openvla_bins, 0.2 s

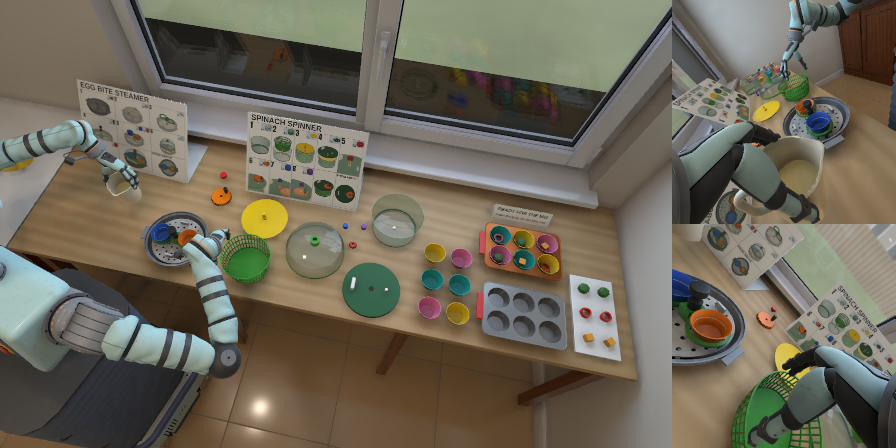R -361 80 1362, -3 52 86, 19 -84 51, 78, tips 13 -6 104, 18 84 106, 3 85 105. L -710 -130 1441, -5 75 66, -100 -8 1, 79, tips 12 7 104, 18 -87 105, 3 -82 106. Base. Camera 1354, 3 -51 -86

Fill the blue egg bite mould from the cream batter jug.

128 128 128 128 128 128 247 128 128 128 128 128 128 128 128 128 159 140 121 132 130 131 202 128 128 128 128 128 128 128 128 128 128 128 128
